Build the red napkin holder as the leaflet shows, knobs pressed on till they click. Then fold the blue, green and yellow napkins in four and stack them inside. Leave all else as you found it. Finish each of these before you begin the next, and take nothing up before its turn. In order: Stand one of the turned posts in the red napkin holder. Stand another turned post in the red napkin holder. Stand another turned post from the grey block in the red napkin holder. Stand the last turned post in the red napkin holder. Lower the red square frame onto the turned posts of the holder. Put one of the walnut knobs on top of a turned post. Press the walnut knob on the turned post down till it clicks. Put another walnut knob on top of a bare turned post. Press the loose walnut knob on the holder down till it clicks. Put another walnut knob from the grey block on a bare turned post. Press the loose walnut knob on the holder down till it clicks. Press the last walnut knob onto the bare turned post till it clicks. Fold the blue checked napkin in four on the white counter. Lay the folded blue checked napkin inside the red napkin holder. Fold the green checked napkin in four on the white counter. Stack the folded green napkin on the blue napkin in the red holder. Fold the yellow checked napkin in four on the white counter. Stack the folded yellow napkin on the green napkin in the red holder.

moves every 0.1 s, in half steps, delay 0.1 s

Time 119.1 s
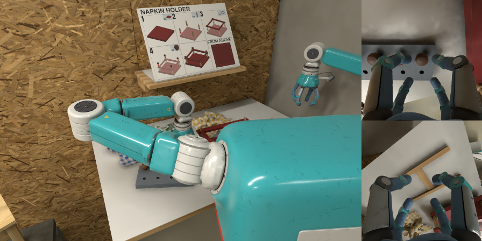C529 R632605480501600501420501439051t500468623i532500623m500532623r468500623e681567429 L498629419500600500569500572049t500531623i532500623m500468623r468500623e432571389

L501526499
L500532500
L499528499
L499522499
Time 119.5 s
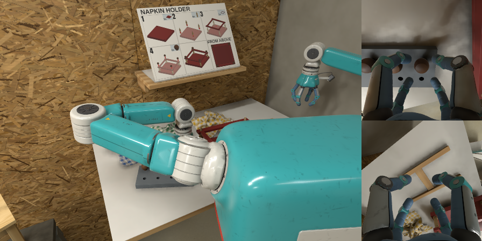C529 R632605480501600501420501439051t500468623i532500623m500532623r468500623e681567429 L498636419500600500569500572049t500531623i532500623m500468623r468500623e432575390

L501516499503500500500
L500510500
hold
hold
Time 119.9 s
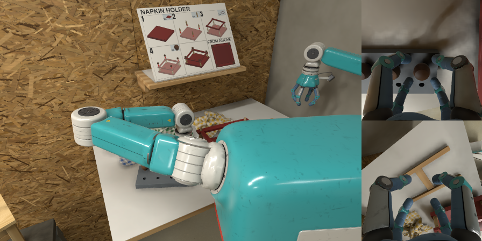C529 R632605480501600501420501440051t500468623i532500623m500532623r468500623e681567429 L498638419500600501569499572049t500531623i532500623m500468623r468500623e432576390

hold
Lt500495500i496500500m500505500r506500500
hold
Li496500500m500505500
Lt500495500i496500500m500505500r506500500
Lt500496500i496500500m500505500r506500500
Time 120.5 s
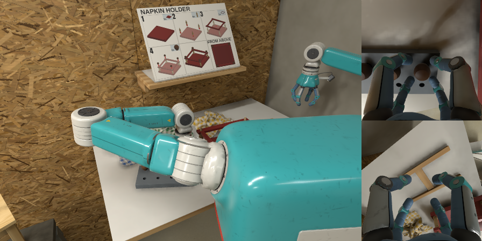C529 R632605480501600501420501440051t500468623i532500623m500532623r468500623e681567429 L498638419500600501569499572040t500527623i528500623m500473623r473500623e432576390

Lt500496500i496500500m500505500r506500500
Lt500495500i496500500m500505500r506500500
Li496500500m500505500r506500500
Lt500496500i496500500m500505500r506500500
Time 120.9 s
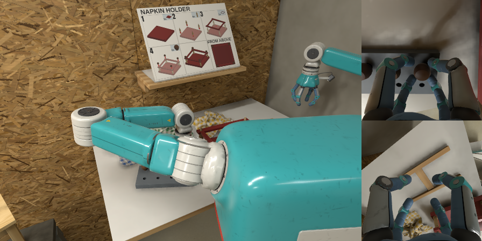C529 R632605480501600501420501440051t500468623i532500623m500532623r468500623e681567429 L498638419500600501569499572029t500521623i524500623m500478623r479500624e432576390

Lt500495500i496500500m500505500r506500499
Li496500500m500505500r506500499
Lt500499500i499500500m500502499r502500499
Lt500490494i484500492m500517491r517500491
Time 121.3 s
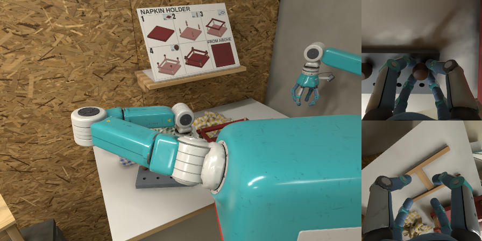C529 R632605480501600501420501440051t500468623i532500623m500532623r468500623e681567429 L498638419500600501569499572023t500518624i521500623m500481624r484500624e432576390

Lt500480487i470500481m500530479r530500479
Lt500473481i463500471m500537470r537500469
Lt500475483r534500472
Lt500476484i463500472m500535473r532500474
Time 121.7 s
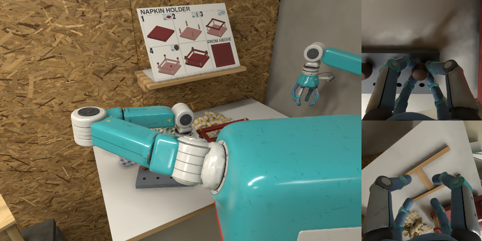C529 R632605480501600501420501440051t500468623i532500623m500532623r468500623e681567429 L498638419500600501569499572016t500514621i522500623m500485621r490500620e432576390

Lt500479486m501532475r525500481
Lt501487491i453500467m502525482r515500489
Lt501488492m502525482r514500490
Lt501488492i453500466m503525482r514500491
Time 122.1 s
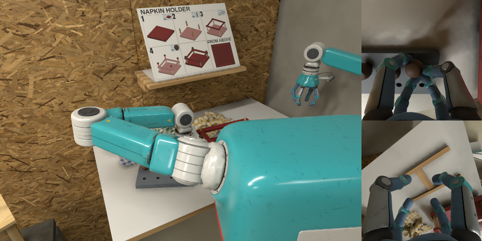C529 R632605480501600501420501440051t500468623i532500623m500532623r468500623e681567429 L498638419500600501569499572003t500508617i529500625m500491618r498500616e432576390

L500496497t501488492m504525481r514500491
L500494497t501488492m505525481
L501488499t502490494i455500469m506522484r510500494
L501482499t502495497i461500476m508516490r502500499
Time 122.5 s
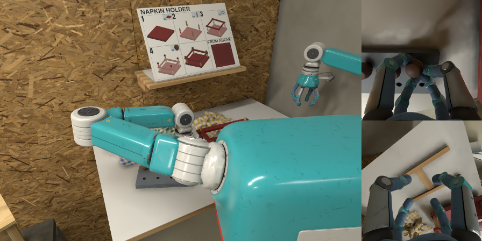C529 R632605480501600501420501440051t500468623i532500623m500532623r468500623e681567429 L498638419500600501569499572003t500508618i529500625m500491619r498500617e432576390

L500474500497500500500t502494497m508516490r502500500
L499466499t502494497m509516490r501500500
L499454499t502493496i458500472m509516489
L501440499t502493496m510516490r501500500
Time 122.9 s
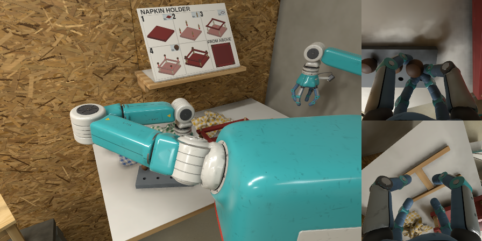C529 R632605480501600501420501440051t500468623i532500623m500532623r468500623e681567429 L498632419500600500569500572005t500510619i529500625m500491619r497500618e432572389

L501430499t502492495i459500473m510516489r501500500
L500424500t502492496i460500475m511516490r500500501
L506426503t502494497m509513492r515500488e509466502
L517434508t502494496i460500474m509513492
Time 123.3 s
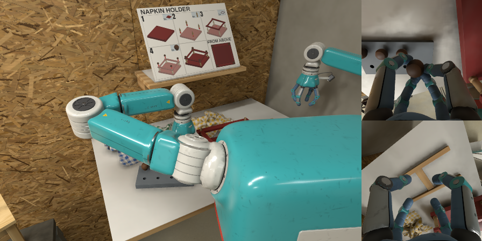C529 R632605480501600501420501440051t500468623i532500623m500532623r468500623e681567429 L498617420500600500569500572006t500510620i529500625m500491619r496500619e433565389

L533448517t502493496m509512493
L549462526t502492496i461500476m510511494r508500494
L562474536t502492496i460500475m510511494
L570482540t502492496m510511494
